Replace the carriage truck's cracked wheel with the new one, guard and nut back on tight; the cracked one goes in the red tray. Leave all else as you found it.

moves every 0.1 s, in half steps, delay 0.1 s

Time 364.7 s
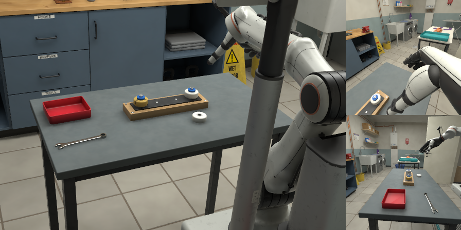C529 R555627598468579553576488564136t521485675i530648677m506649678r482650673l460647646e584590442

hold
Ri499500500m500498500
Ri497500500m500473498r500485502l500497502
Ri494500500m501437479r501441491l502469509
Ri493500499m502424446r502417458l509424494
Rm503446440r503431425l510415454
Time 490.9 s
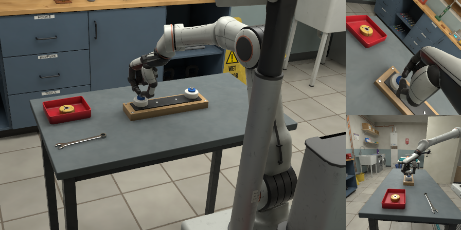C529 R481678607499600498437501577000t525552654i526580656m509564591r486560581l469559573e559587501

R502500496503544499500
R502500496501546498500
R502500496501548498500
R502500496502552496500
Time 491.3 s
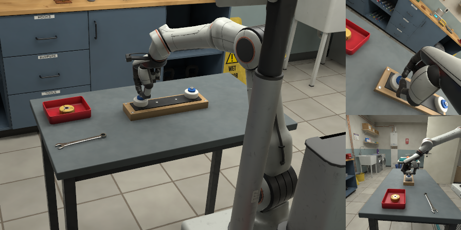C529 R482678607499600499467501594000t525552654i526580657m509564590r486560580l469559573e558586498

R502500496502562496500
R502500496501570498500
R502500496501578498500
R502500496500584496500
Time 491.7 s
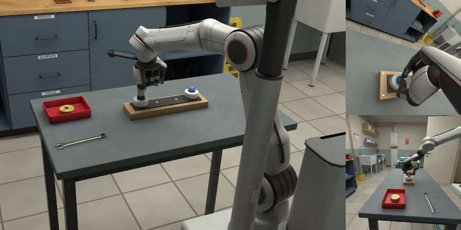C529 R482678606498600500516500599000t525552655i526580657m509564590r486560580l469559573e553587499

R502500496500586496500
R499502497499586497500
R499502497499584497500
R501502498499580497500
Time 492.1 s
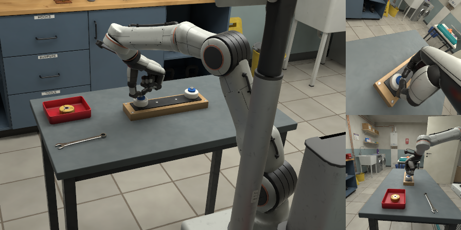C529 R482678606499600501572500569000t525552655i526580657m509564590r486560580l469559573e540595508

R501500498498574499500
R501500498496558498500t500503498i500497498
R502502501496530498500t500501500i500499500
R504502502498494499500t500499500i500501500
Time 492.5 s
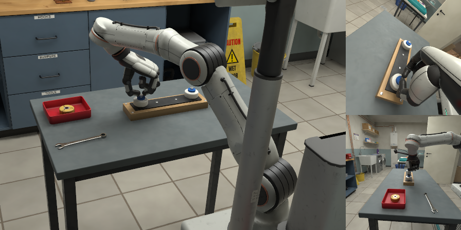C529 R481678605499600501596500528000t524552655i526580656m509564590r486560580l469559573e528608519

R504500500498456499500t501498500i500502500
R504500500498432499500t501497500i500503500
R504498500499422502500i500503500
R504496500501418503500t500498500
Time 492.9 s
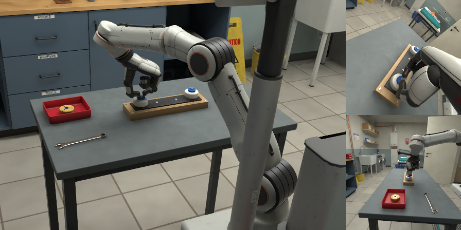C529 R482678606501600499581500559002t525549655i526582657m509564590r486560580l469559573e532602515

R504496500501414503500
R503496499501412503500
R503496499501414503500
R502494501503420503500t500501500i500501500m500499504r500499502l501498503
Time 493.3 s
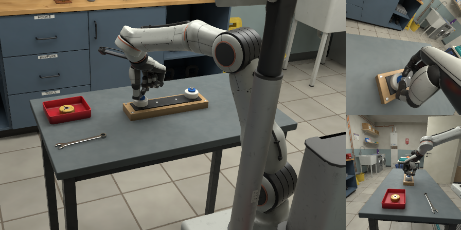C529 R482679606501600498528501596004t525548655i526584657m509564590r486560580l469559573e546591504

R502494501502426505500m500498509r500496505l500498504
R502494501502434505500m500498511r500498508l501497508
R504496502500442504500t499500500m499500509l500499505
R504496502501450503500i499500500m500500503r500500503l501500504
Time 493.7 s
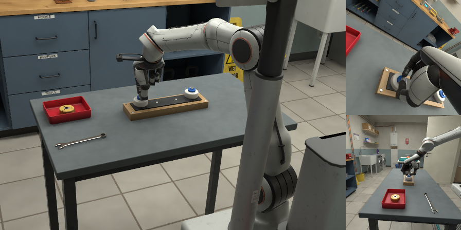C529 R482679607501600499480501598003t525549655i526584657m509562599r486557585l469557577e556586498

R504496502501454503500m500500503r500500503l501500502
R502496501500456504500m500500503r500500503l501500502
R502496501500454504500r500500503l500500502
R502496501499454502500r500500503l500500502
